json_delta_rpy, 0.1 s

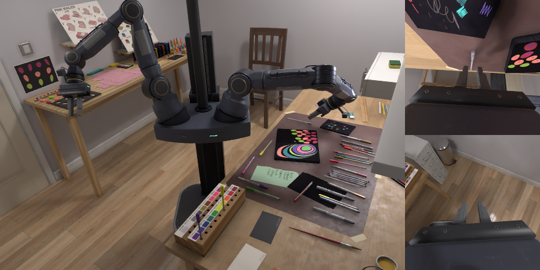R 312 -479 348, 61 2 -80, 3 -100 0, 24. L -119 572 53, -39 -59 -71, 83 -55 0, 20. Base. Camera 1304 171 820, -85 -12 -51, -8 99 -10

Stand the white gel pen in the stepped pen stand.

{"left": {"position": {"x": -1.7, "y": -1.1, "z": -7.0}, "grip": 0.13}}
